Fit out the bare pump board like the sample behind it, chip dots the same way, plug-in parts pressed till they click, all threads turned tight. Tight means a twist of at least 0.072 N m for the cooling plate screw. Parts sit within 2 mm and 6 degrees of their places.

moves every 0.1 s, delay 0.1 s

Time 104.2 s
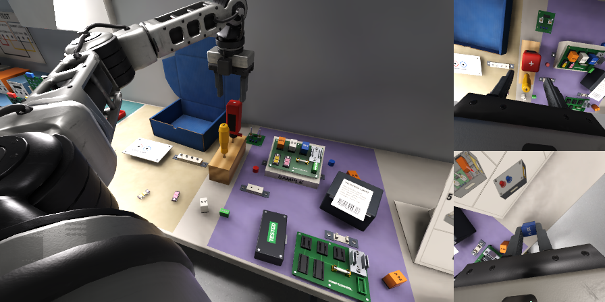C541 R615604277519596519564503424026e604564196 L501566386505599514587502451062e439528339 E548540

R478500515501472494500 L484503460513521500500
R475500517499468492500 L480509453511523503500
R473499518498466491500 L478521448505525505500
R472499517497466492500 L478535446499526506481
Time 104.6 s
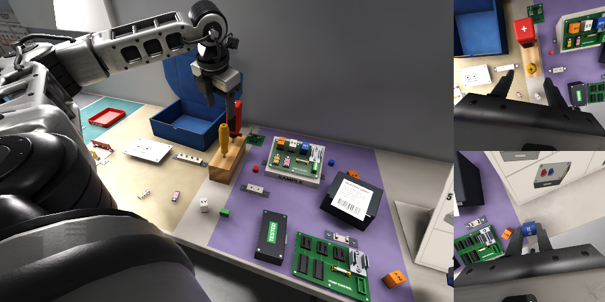C541 R604604284519594527592493461026e604564199 L492571366509596527566515426062e420530329 E548540

R472500516495465493500 L479545444493527504500
R472500517494465494500 L479548443489527501500
R471500516493465496500e499496512 L481548448488525498500e472501470
R470501515492465497500 L484548456491521495500
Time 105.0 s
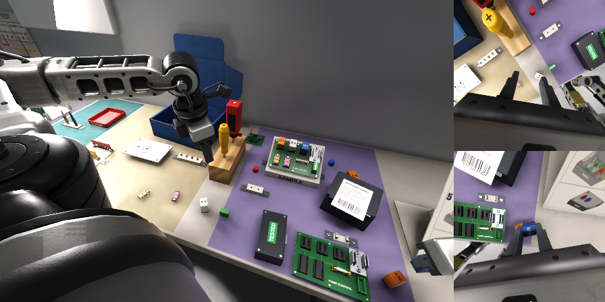C541 R592604291512595528598483513026e603561207 L484591342515598511532506405043e406530317 E548540

R470501515491465499500 L490546470495514495500
R470500515491464502500 L495544485498507497500
R470500515492463505500 L498534495499503499500
R469500514493463507500 L499521499
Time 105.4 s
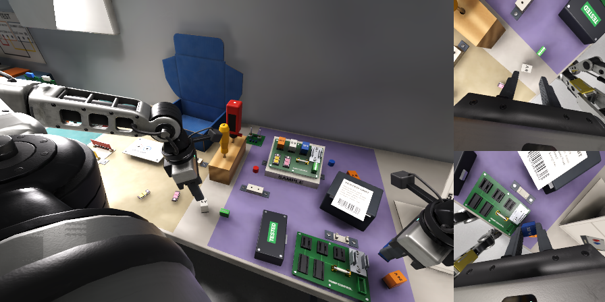C541 R578604298498598518576490564026e600558219 L481609334521598504518500402043e404529314 E548540

R471500513495465507500 L500509500
R474499512498468507500 L500503500
R480500509499476505500
R489500506500487503500
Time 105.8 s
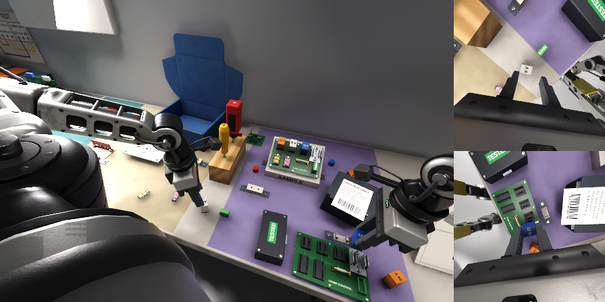C541 R566604303481598507538500592026e595556228 L481611334521598504518500402043e405529315 E548540

R496499503501494501500
R499499501
hold
hold
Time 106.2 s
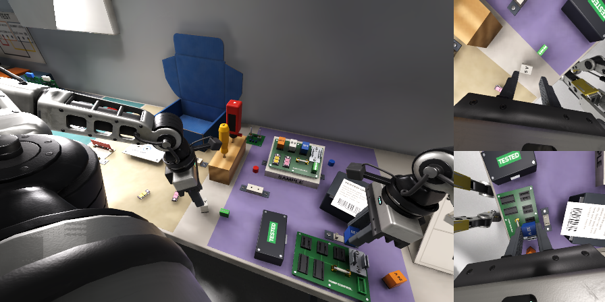C541 R566604303481598508535500594026e594556229 L481611334521598504518500402043e405529315 E548540

R500507499
R500514499
R501522500
R501526500
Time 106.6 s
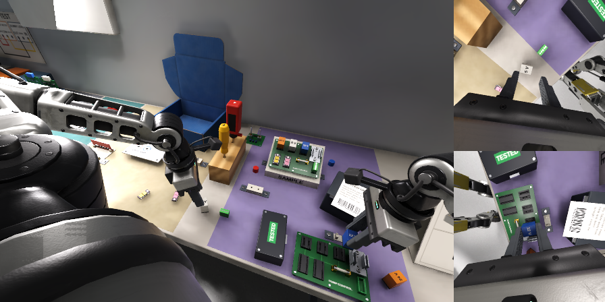C541 R566610303481598508535500594026e593558229 L481611334521598504518500402043e405530315 E548540

R500522499
R500516500
R500511500
R500508500
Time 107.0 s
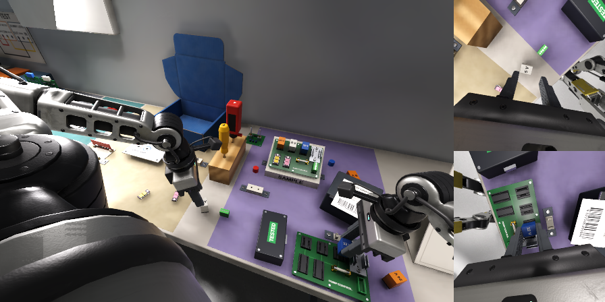C541 R566617303481598508535500594026e592561228 L481611334521598504518500402043e405529315 E548540

R500507500
R500508500
R500507500499501500500
R500507499
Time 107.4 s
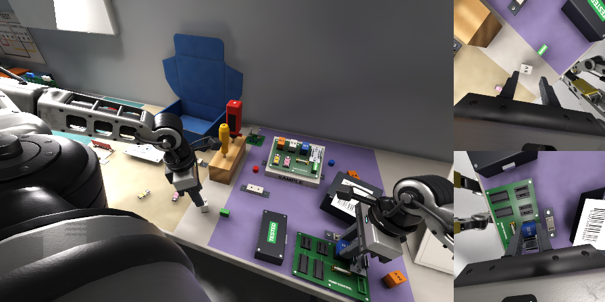C540 R566619304481598508536500593026e592562229 L481611334521598504518500402043e405530315 E548540

hold
hold
R500510498
R500514497
R500518497
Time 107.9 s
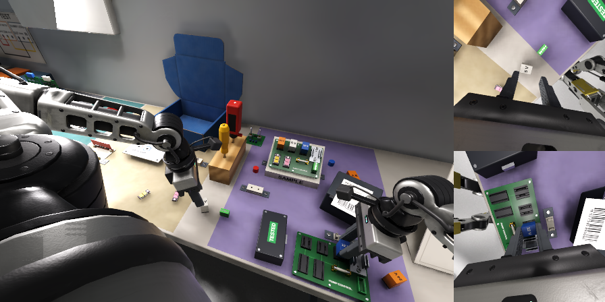C540 R566619304481598509536499593026e592562229 L481611334521598504518500402043e405530315 E548540

R500521496
R500522496
hold
hold
E494500
